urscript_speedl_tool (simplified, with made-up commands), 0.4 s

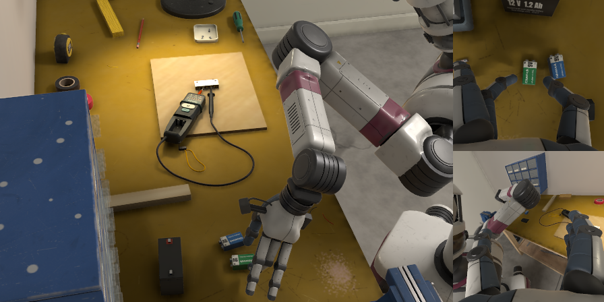R 328 660 1315, -62 23 -75, -73 18 65, 126, tips 0 -75 145, 23 74 147, 0 74 147, -23 74 147. L 61 947 785, -46 88 -5, -11 -1 99, 44, tips 0 35 145, 23 -97 134, 0 -27 146, -23 -97 134. Camera 982, 1 66 75, 100 -1 0

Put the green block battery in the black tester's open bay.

right: speedl(in_tool([0.000, 0.000, 0.000, 0.00, 0.00, 0.00]), a=5)
right: rq_move(0)
right: set_thumb([0.000, 0.000, 0.000])
right: set_index([0.000, 0.000, 0.000])
right: set_middle([0.000, 0.000, 0.000])
right: set_ring([0.000, 0.000, 0.000])
left: speedl(in_tool([0.001, -0.002, 0.021, 0.00, 0.00, 0.00]), a=5)
left: rq_move(181)
left: set_thumb([0.000, -0.008, 0.001])
left: set_index([0.000, 0.000, 0.000])
left: set_middle([0.000, 0.001, 0.002])
left: set_ring([0.000, 0.000, 0.000])
